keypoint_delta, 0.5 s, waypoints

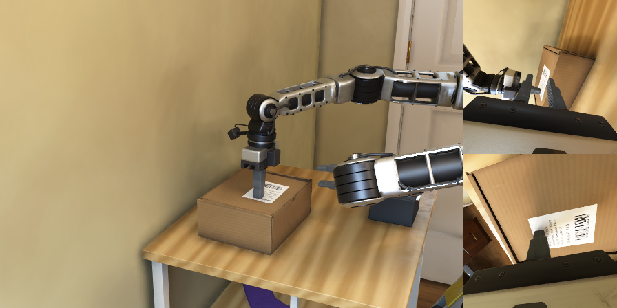R 64 543 1228, -4 100 -6, 48 7 88, 0. L 223 511 1258, -85 14 51, 12 99 -7, 29. Base. Camera 652, 0 34 94, 100 0 0

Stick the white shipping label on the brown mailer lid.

R500508500500499500500499500 L500500500500500500500500500 B500500500
